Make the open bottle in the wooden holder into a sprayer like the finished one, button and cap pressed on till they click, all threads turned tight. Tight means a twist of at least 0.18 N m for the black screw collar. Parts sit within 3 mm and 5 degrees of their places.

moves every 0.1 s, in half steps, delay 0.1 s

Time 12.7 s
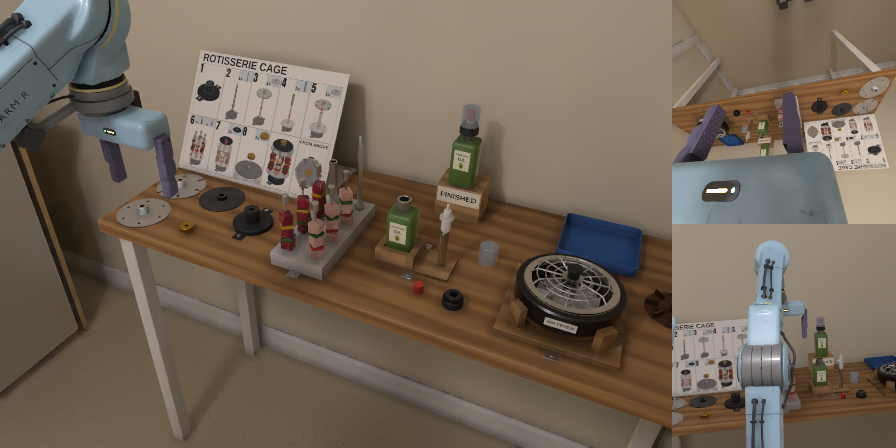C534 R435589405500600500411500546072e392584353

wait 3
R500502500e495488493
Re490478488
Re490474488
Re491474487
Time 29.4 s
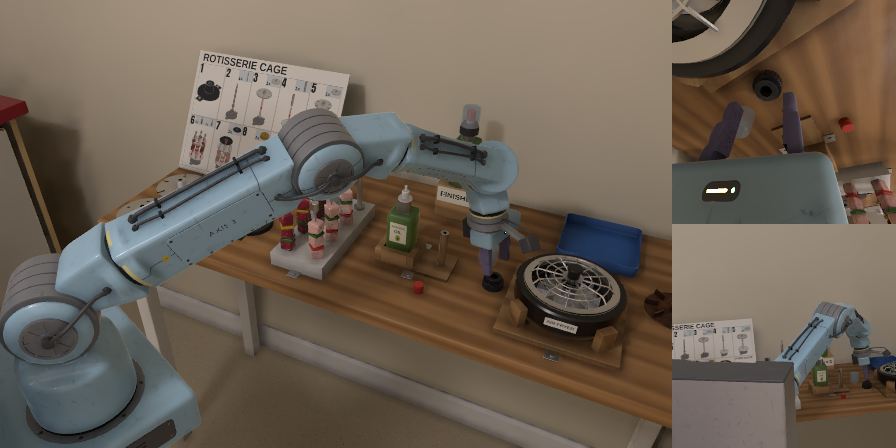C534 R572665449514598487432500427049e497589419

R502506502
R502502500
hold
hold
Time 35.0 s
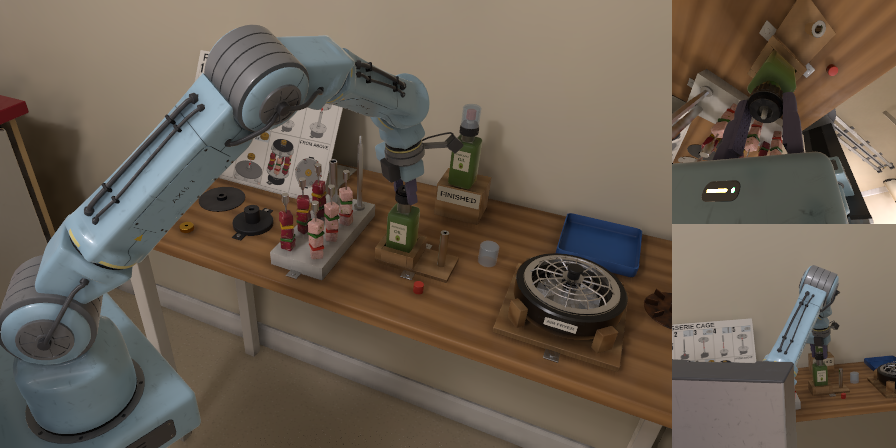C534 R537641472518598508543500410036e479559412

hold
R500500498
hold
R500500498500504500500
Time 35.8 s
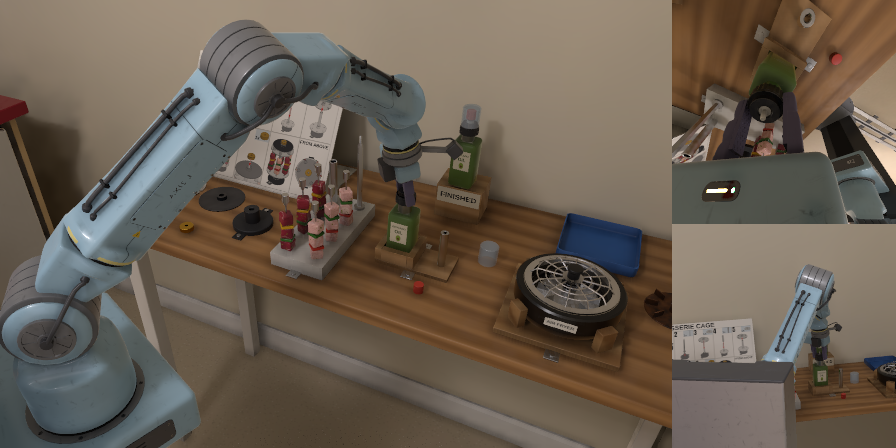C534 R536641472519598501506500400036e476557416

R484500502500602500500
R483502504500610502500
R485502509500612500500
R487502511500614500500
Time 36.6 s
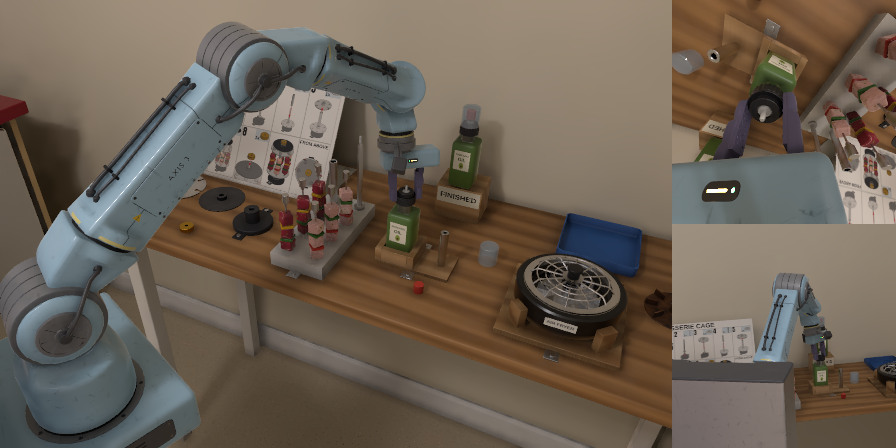C534 R530641476499598481400500506036e472564436

R506502517500614500500
R510502515500614500500
R515502512500612500500
R517502510500614498500
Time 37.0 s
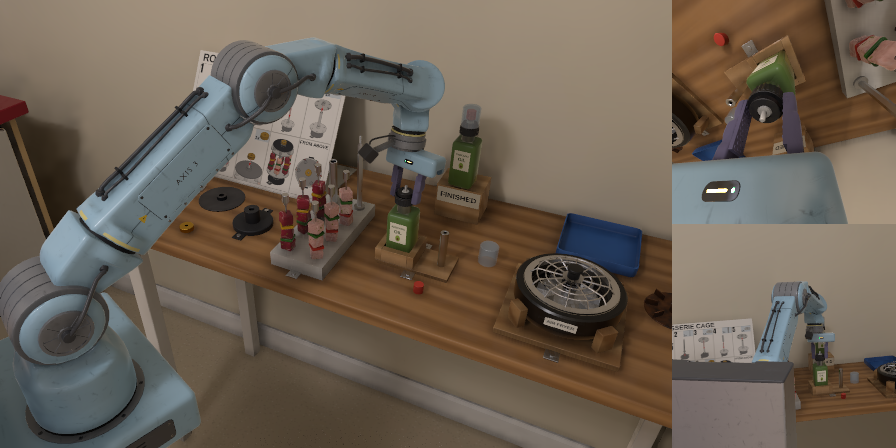C534 R532641480484598488441500581036e475571441

R517502506500612498500
R520502504500610500500
R520502500500606500500
R519502496500606500500
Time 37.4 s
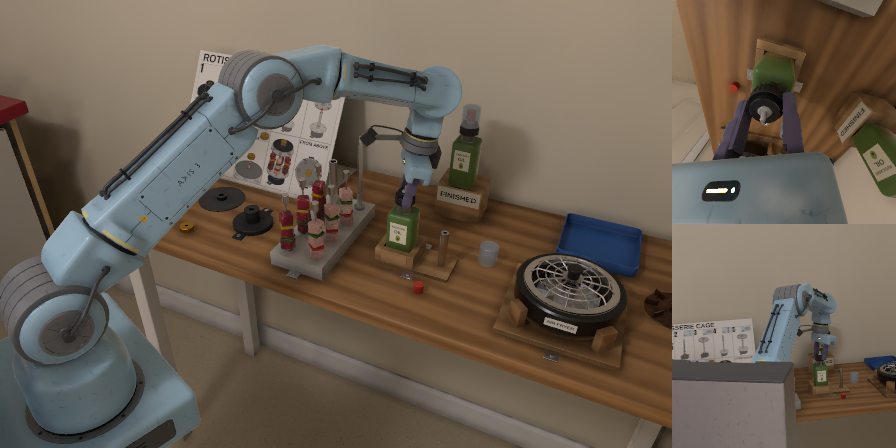C534 R536641481481598503521501598036e475572441

R517502492502610498500
R517502490502610498500
R513502487500608500500
R512504485500610500500
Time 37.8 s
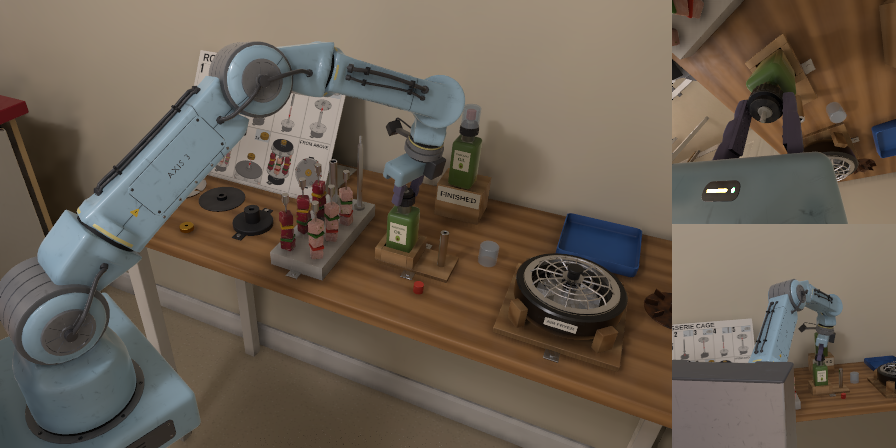C534 R539641479490598516587501550036e471568442

R508504483500608498500
R504504480500608498500
R500504480500610500500
R498504482500610500500
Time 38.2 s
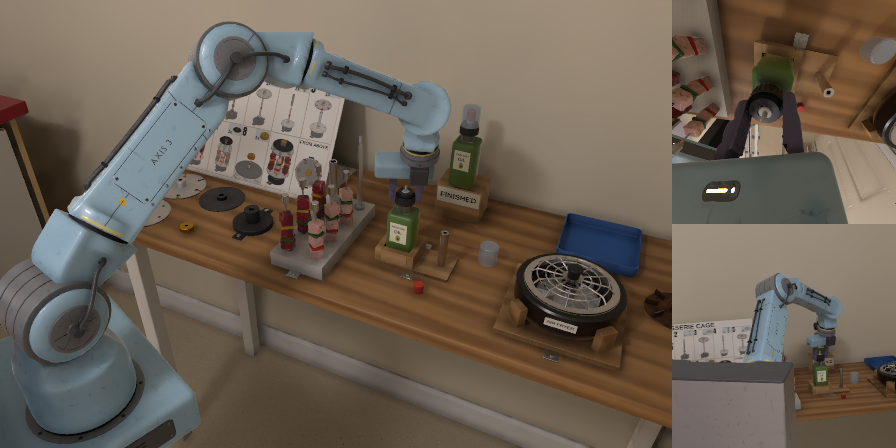C534 R539641475505598519595501470036e462564447

R494504483498610500500
R490506485498606500500
R487506487498604500500
R489506491498590500500
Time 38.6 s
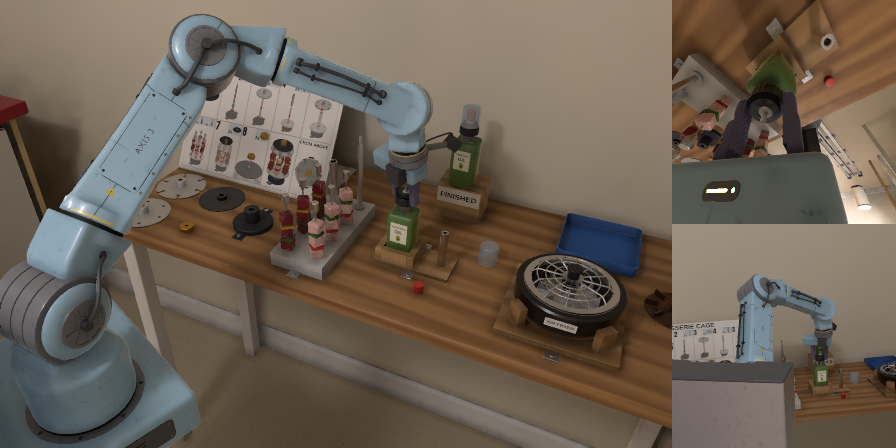C534 R537641472517598509543501410036e451567458

R490506495498568500511
R494506497498540500500
hold
hold
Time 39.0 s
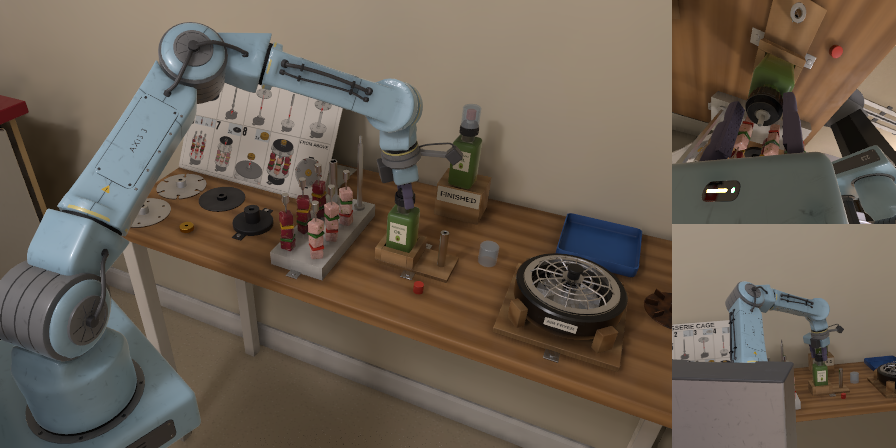C534 R536642472519598503511501401048e447571464

R500500498
hold
hold
R506500499497474508500
R510500499497446514500
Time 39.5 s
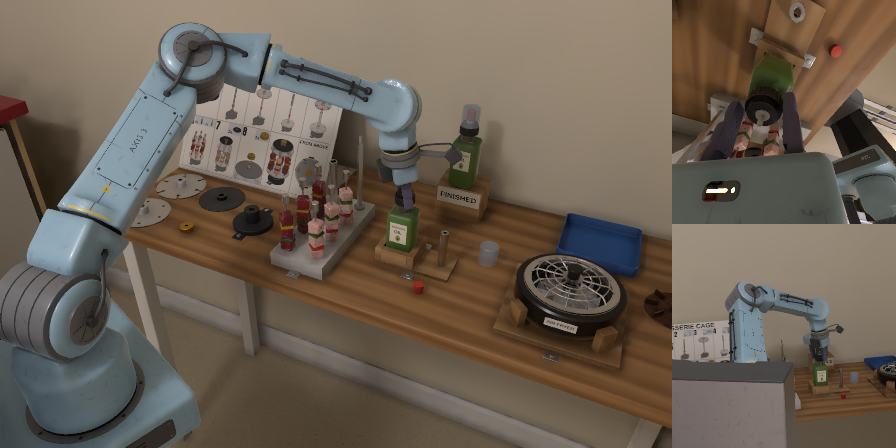C534 R536642472517599503519500402048e449570462

R514500497494436516500
R510500503492436515500
R510502505491436513500
R511502507491438511500
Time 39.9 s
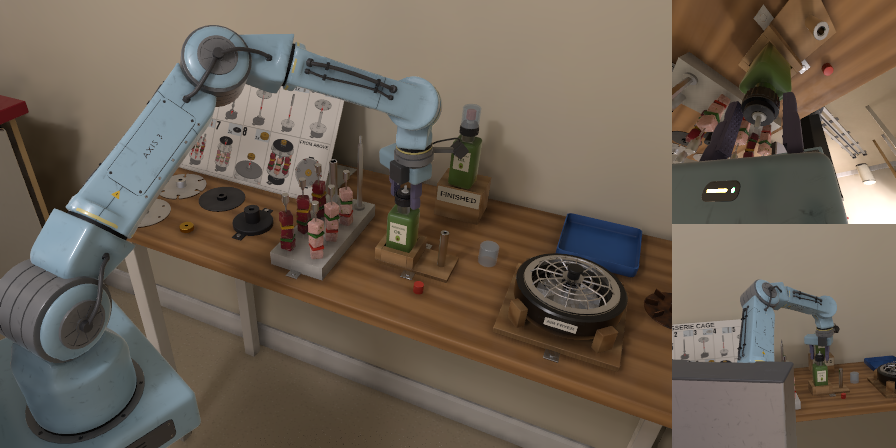C534 R539642472504600502564499423048e459570456

R509500511493438507500
R507500511498434502500
R505500515500414500500
R506500521500396500500
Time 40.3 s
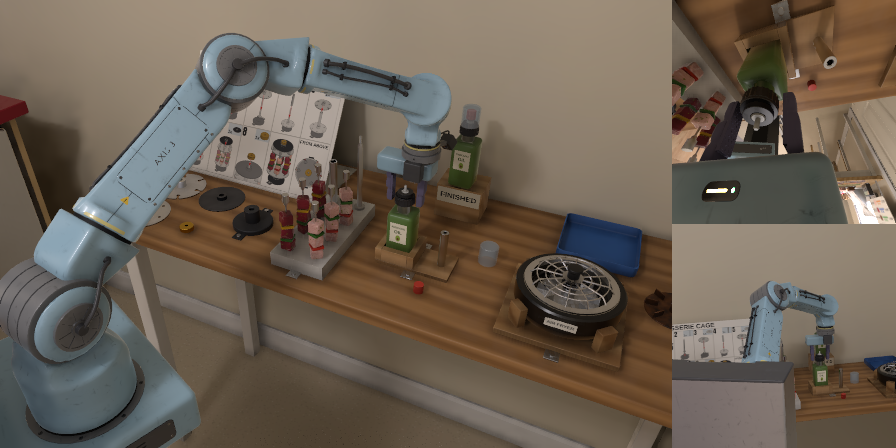C534 R540642474500600500595500469048e464571452

R502500522500388500500
R498500524500386500500
R492500521500386500500
R488500519500386498500
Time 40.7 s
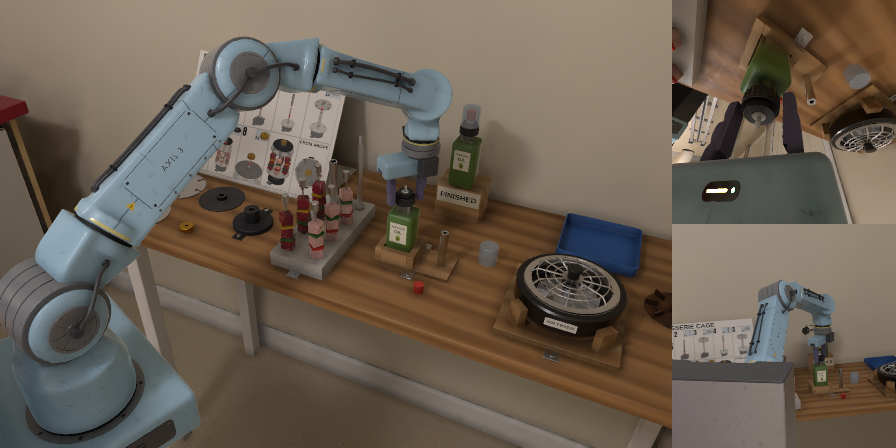C534 R540643479500600500585500552048e468570447

R482498516500386498500
R481498512500386500500
R479500508500386500500
R478500502500384500500
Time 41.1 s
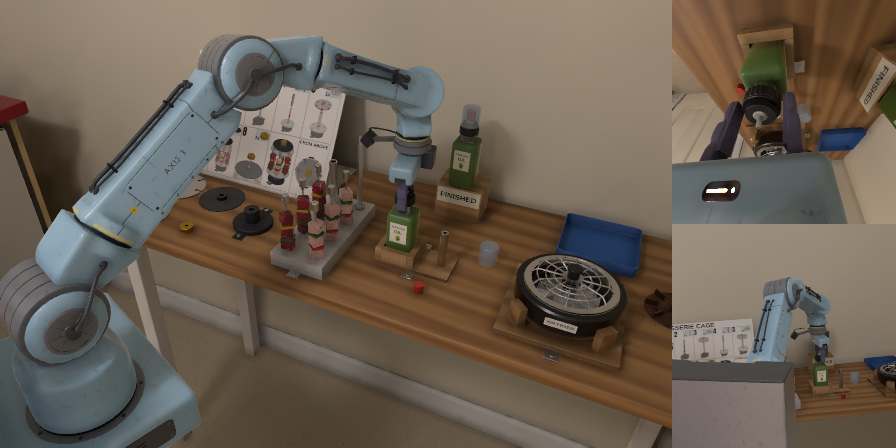C534 R536642482500600500514500599048e469566442

R476500498498386500500
R479500494500386498500
R481498488500386498500
R484498482500384498500
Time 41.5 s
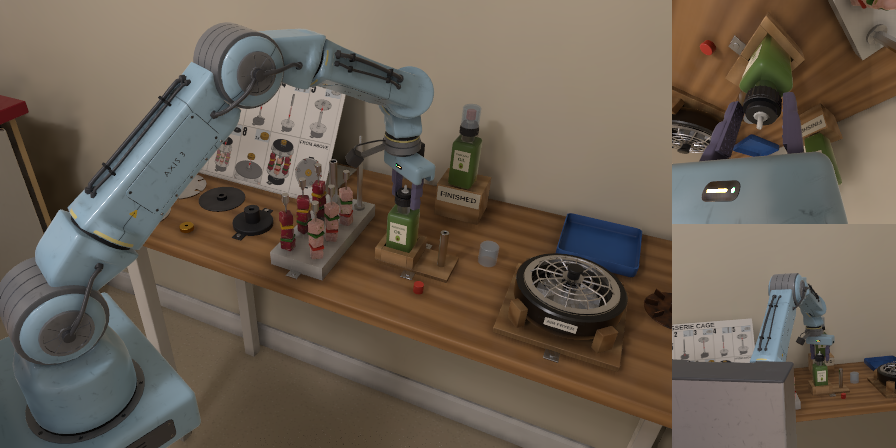C534 R531642480500600500433500574048e470561435

R488500483500388500500
R492500481498392500500
R498500478498392498500
R500500478500390498500
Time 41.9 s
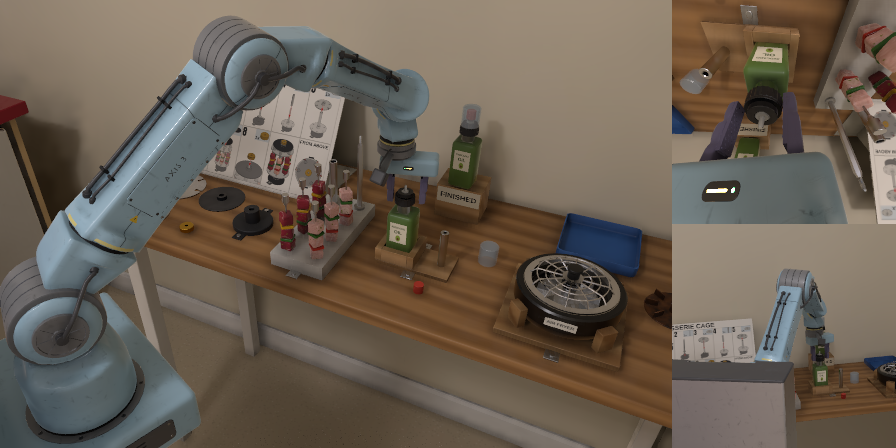C534 R529642476500600500400500498048e472559427

R506500479500392500500
R510500481500394500500
R512500483500398500500
R515500488500400500500
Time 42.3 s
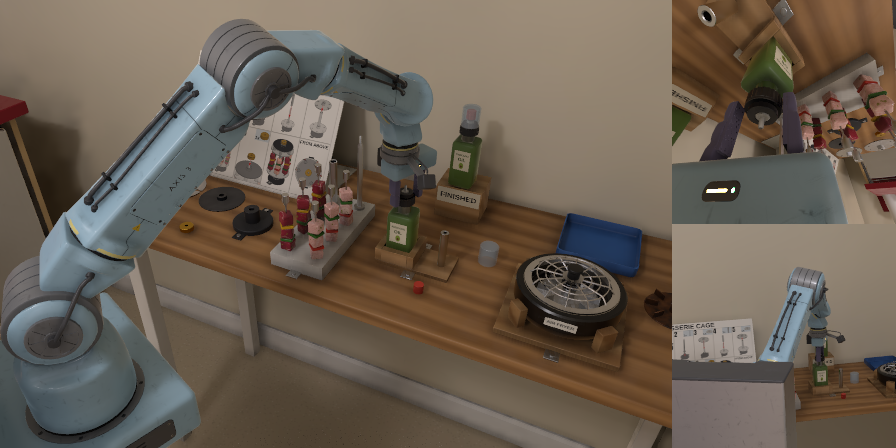C534 R531642472500600500432500426048e476559420

R519500492500400500500
R519500496500400500500
R518500500500402498500
R516500504500416498500
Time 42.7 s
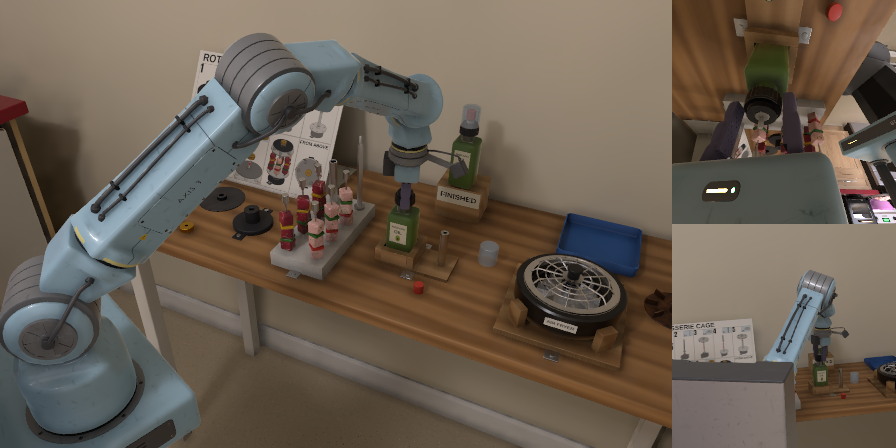C534 R535642471500600500502500400048e482563415

R511500507498434500460
R506500505498464500460
R502500502500488500460
R500500500500498500461
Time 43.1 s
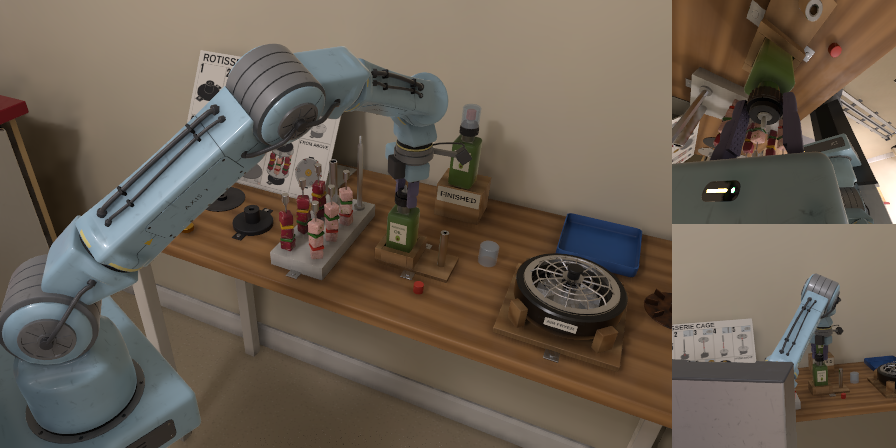C534 R537642472500600500533500406036e483565415

R500500500
hold
hold
hold
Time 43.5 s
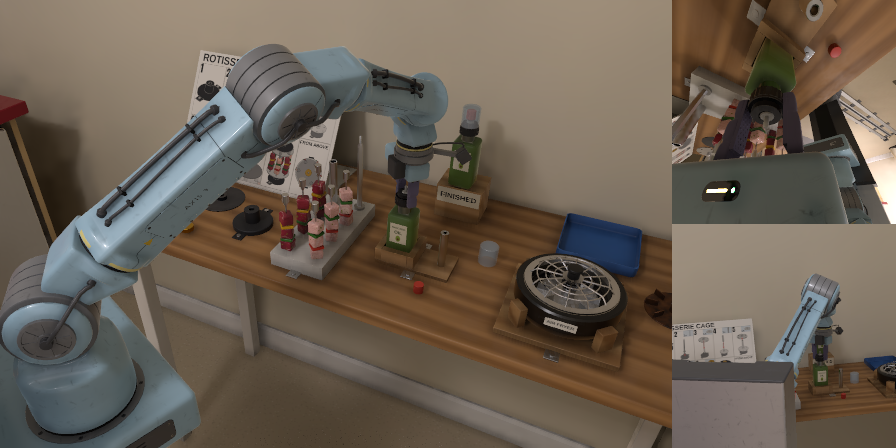C534 R537642472500600500533500406036e483565415

R496500500500528500500
R490502499502558500500
R486502501502578500500
R486502503502592502500
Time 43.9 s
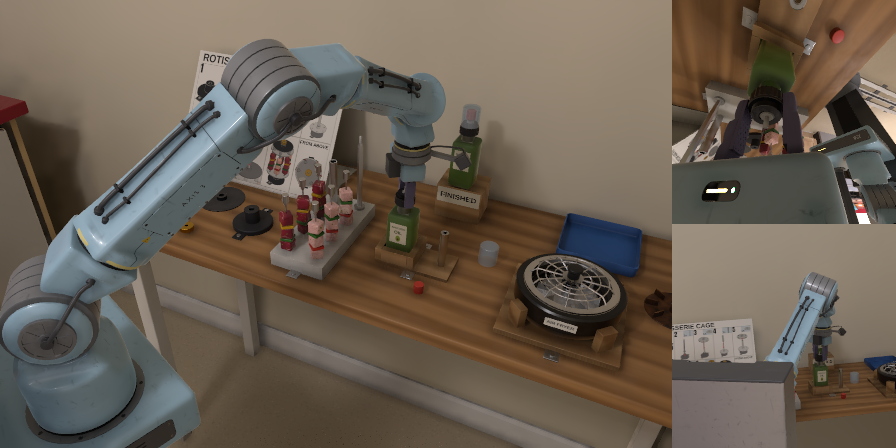C534 R535642472500600500496500400036e481563417

R485502507502598502500
R485502509502602500500
R487504511502604500500
R491504513502604500500
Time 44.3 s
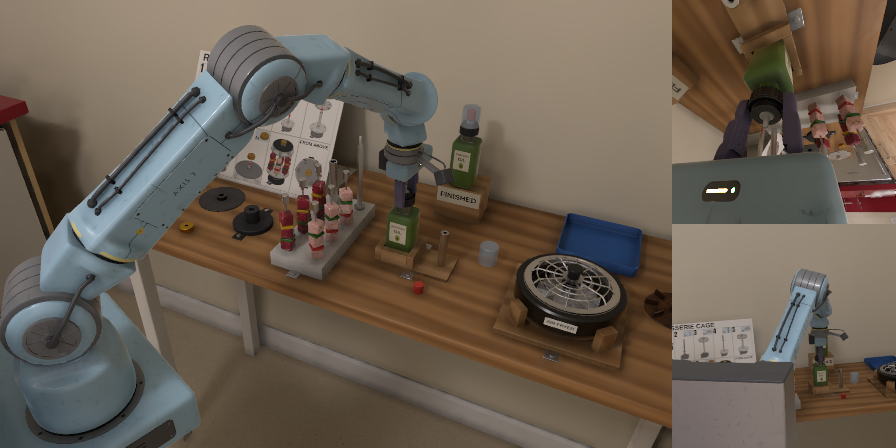C534 R532642473500600499427499431036e476560422

R492504515502604500500
R496504518502606500500
R500504518502608498500
R504504519502608498500
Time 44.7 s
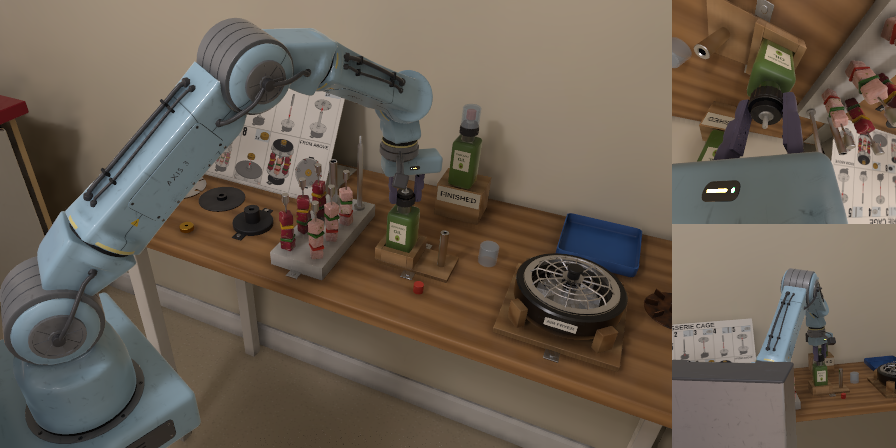C534 R530642476499600500400499506036e472560428

R508504517500608498500
R512504515500612500500
R515504514500612498500
R519504510500614498500
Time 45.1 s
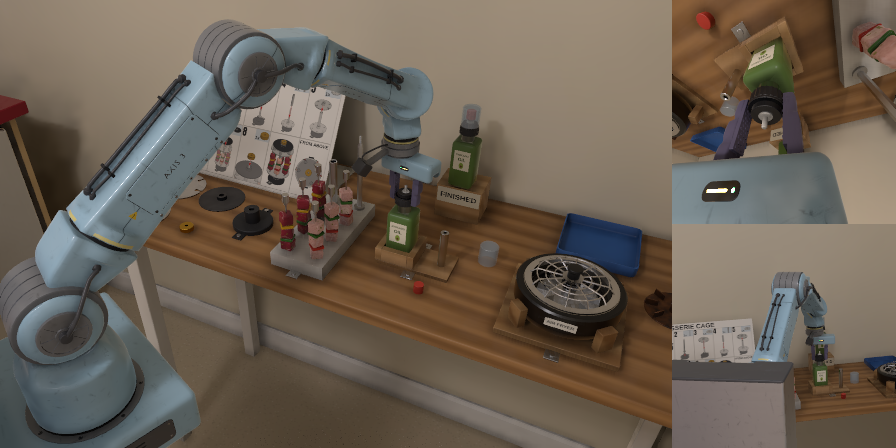C534 R532642480499600500439499579036e470562436

R521504506500614500500
R522504502500614500500
R522506498500616498500
R521506494498614498500
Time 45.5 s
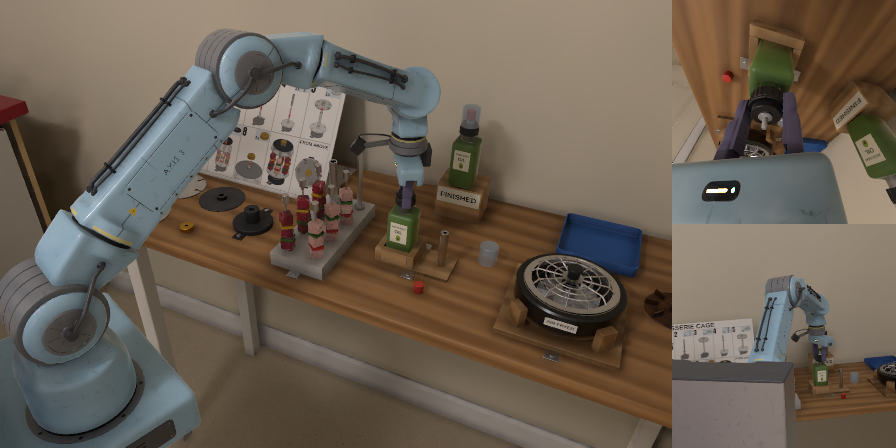C534 R536642481499600500521500598036e468566442

R521506490500614500500
R518506486500614500500
R514506483500614500500
R510506481498614500500
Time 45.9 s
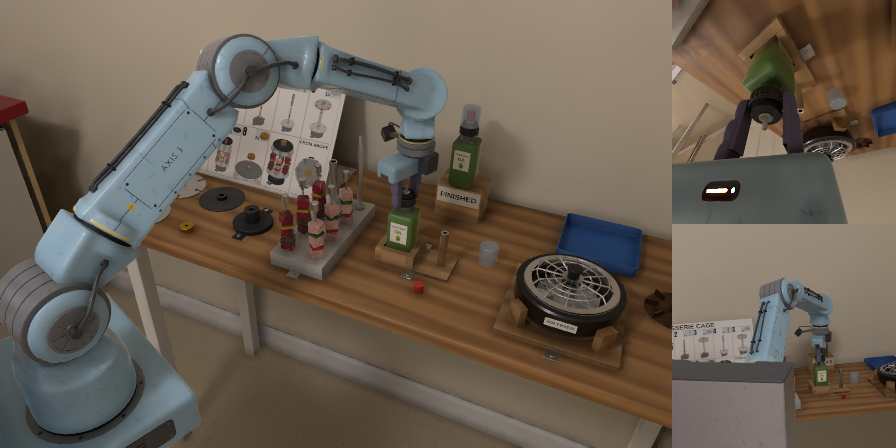C534 R539642479500600501589500546036e467569447

R506506481498614500500
R502506478500614500500
R498506478500616500500
R494508481498614502500
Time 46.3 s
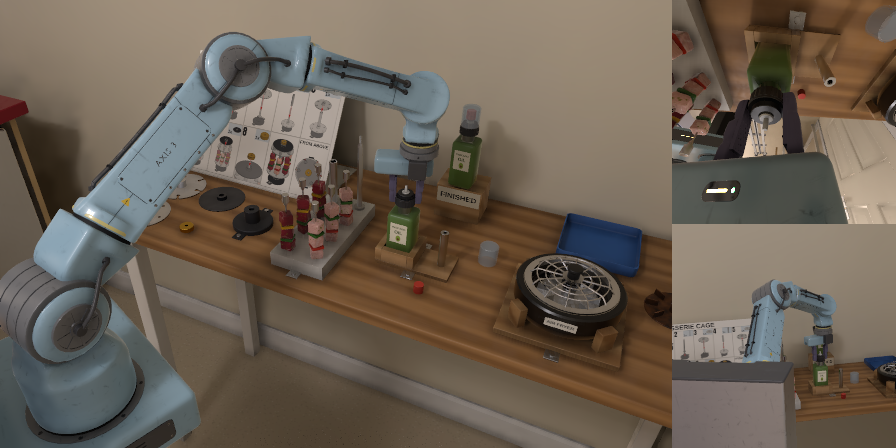C534 R539642475500600501592500462036e463570452

R492508483498614502500
R488508485498616500500
R485508488498612500500
R487508493498590500500
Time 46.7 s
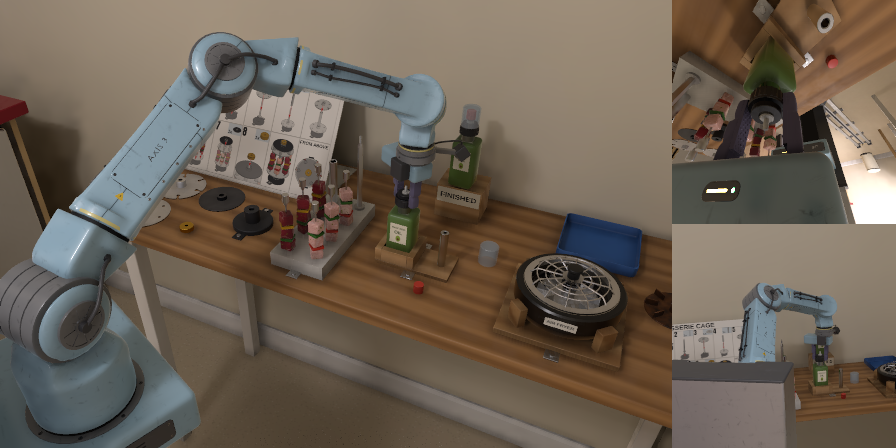C534 R536642472500600500531500405036e458573459

R490508495500564500511
R496508498500536500500
hold
hold
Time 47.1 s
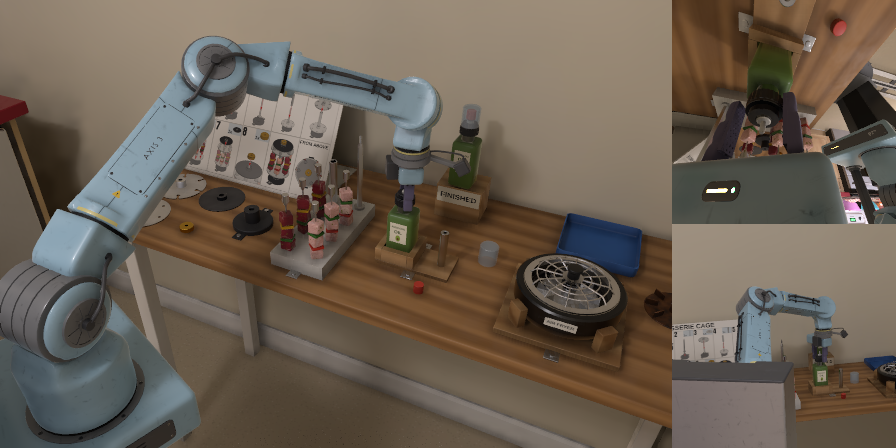C534 R535643472500600500500500400047e456576462

hold
hold
R504500496500474500500
R509498495500444500500
R516498500500418500500
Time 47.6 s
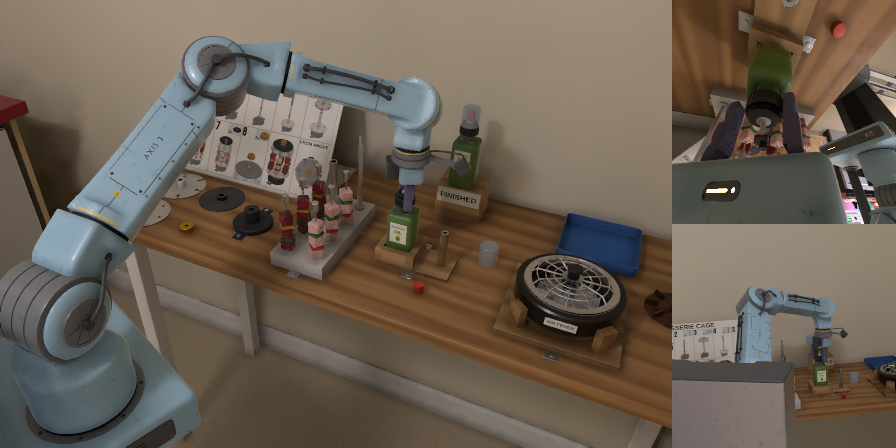C534 R536643471500600500514500401047e457574460

R519498506500398500500
R519500512500390500500
R514498516500390498500
R510498519500390498500
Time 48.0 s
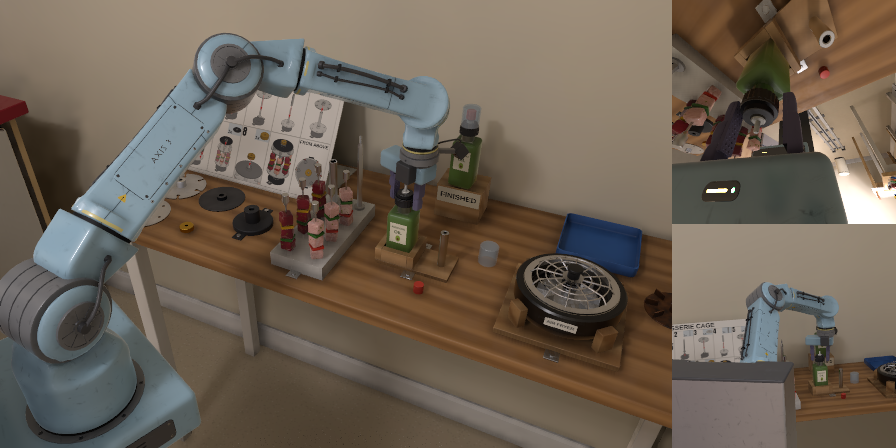C534 R540643473500600500579500439047e463571453

R506498521500388500500
R502500522500388500500
R498500522500388500500
R492500521500388500500
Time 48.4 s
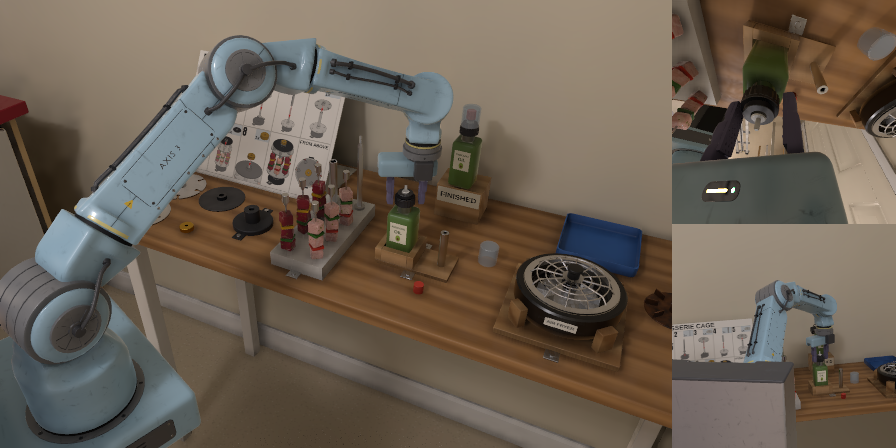C534 R541643477500600500598500520047e467570448

R490500519500390498500
R484500516500390498500
R481498512500390500500
R479500508498388500500
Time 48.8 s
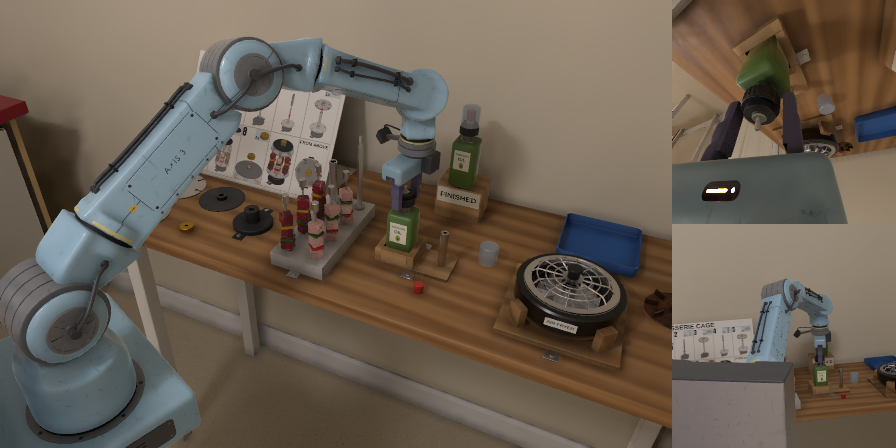C534 R538643481500600500550500587047e469567444

R479500504498388498500
R478500500500390500500
R479500494500388500500
R481498490500388498500
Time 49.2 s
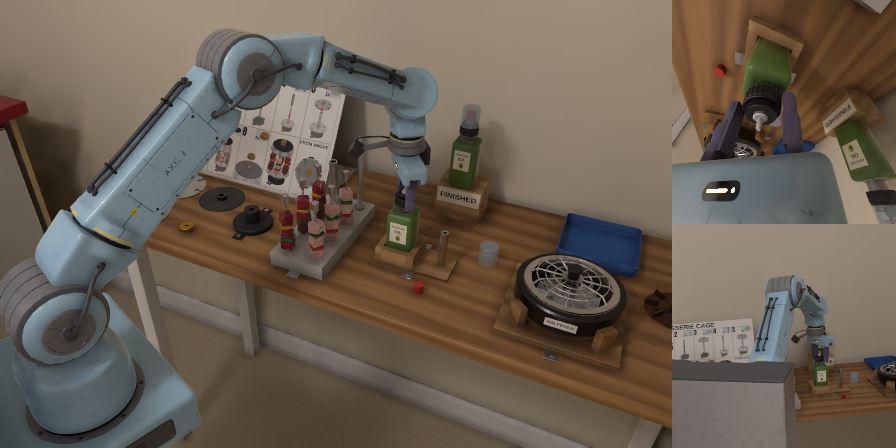C534 R533643482500600500468500595047e470563438

R481498486500388498500
R486500482500390500500
R490502481498390500500
R496500479498392498500
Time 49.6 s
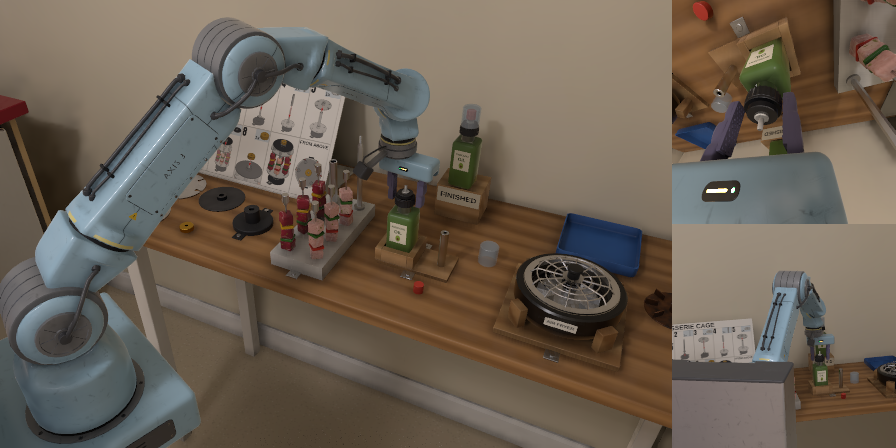C534 R530643478500600500407500537047e471560430

R498498480500394500500
R504500478500396500500
R508500481500392500500
R510500483500394500500
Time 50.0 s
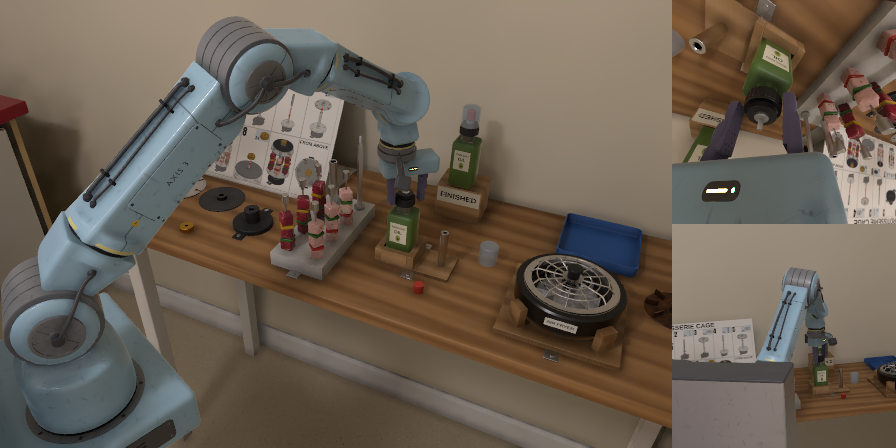C534 R530643474500600500410500457047e475559422

R514500485500398500500
R517500490500400500500
R521500494500400498500
R520500498500406498500
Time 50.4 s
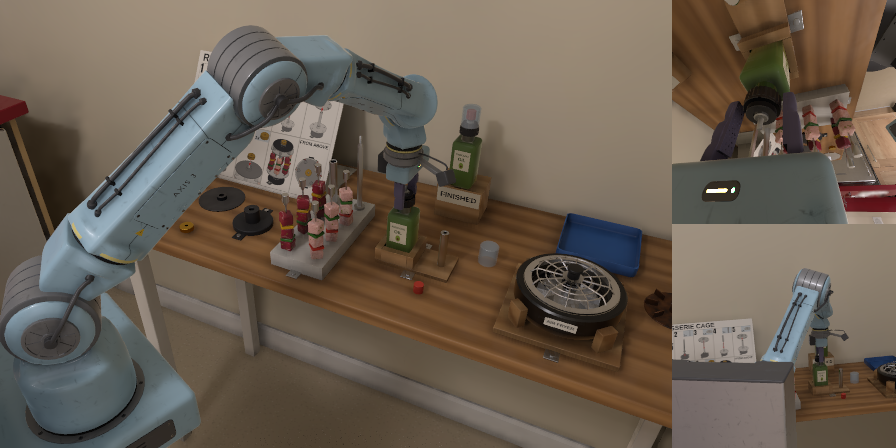C534 R533643471500600500466500406047e480562417

R514500503500422500500
R508500505500448500460
R504500502500476500460
R502500500500494500460
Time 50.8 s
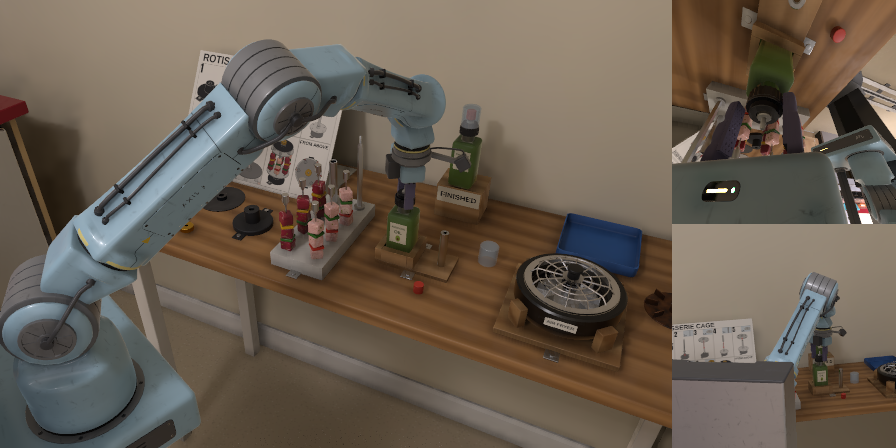C534 R536643472500600500516500401041e483564415

R500500500500500500463
hold
hold
hold
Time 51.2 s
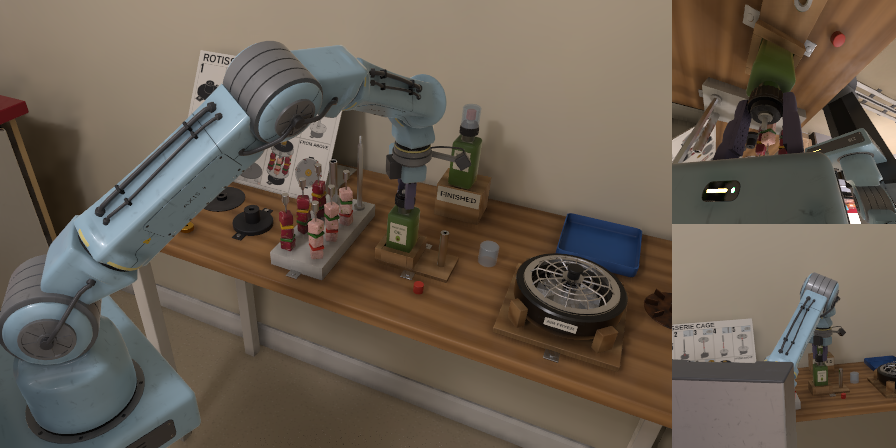C534 R536643472500600500517500401036e483564416

hold
R496500500500526500500
R492502499500554500500
R488502503500578500500
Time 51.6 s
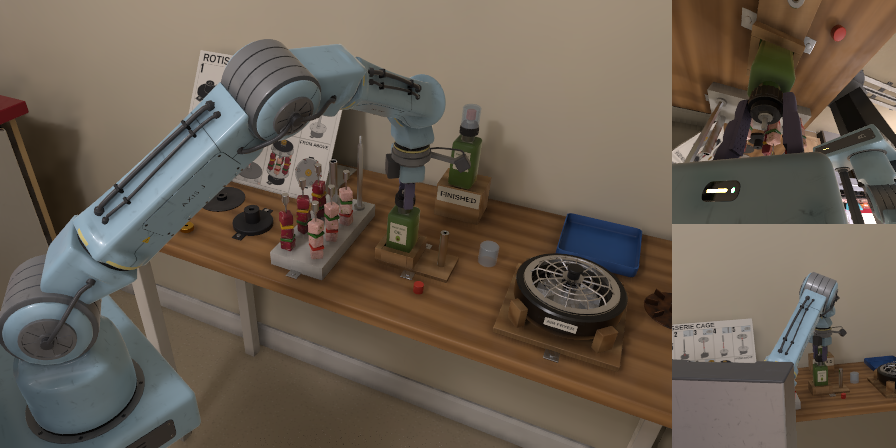C534 R535643472500600500497500400036e481563416

R485502505500592500500
R485502507500598500500
R487502511502602500500
R489502513502602500500
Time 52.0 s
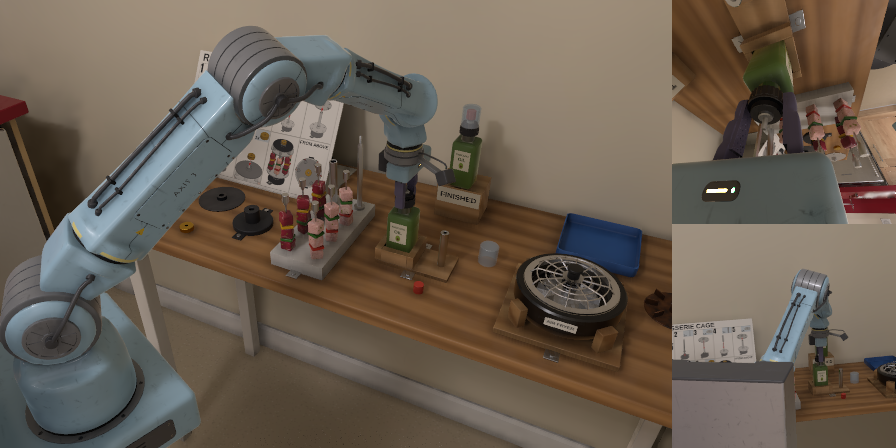C534 R532643473500600499431500428036e477560421

R492502515502604500500
R496502516502604500500
R498504518502604500500
R502504518502608500500
